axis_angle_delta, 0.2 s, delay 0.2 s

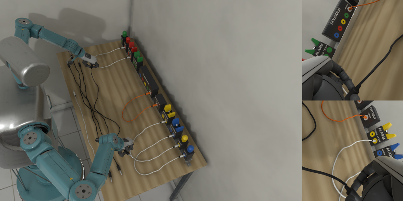R 456 -310 86, 2 -29 -96, 91 40 -11, 3, tips 18 34 106, 18 58 108, 7 45 63. L 463 357 69, 8 19 -98, -91 41 1, 2, tips 18 -34 106, 19 -58 108, 7 -45 64. Base. Camera 223 -803 1295, 33 51 -80, 91 -41 11

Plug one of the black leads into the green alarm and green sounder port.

right position: 1.0 11.5 3.6; rotation: -0.16 0.21 0.96 29.9; gripper: 0.0; thumb: 0.0 0.3 -0.1; index: 0.1 -0.4 -0.2; middle: 0.0 0.0 0.0
left position: 0.8 -4.4 4.0; rotation: -0.02 0.02 -1.00 29.5; gripper: 0.0; thumb: 0.0 -0.4 -0.2; index: 0.0 0.5 -0.3; middle: 0.0 0.0 0.0
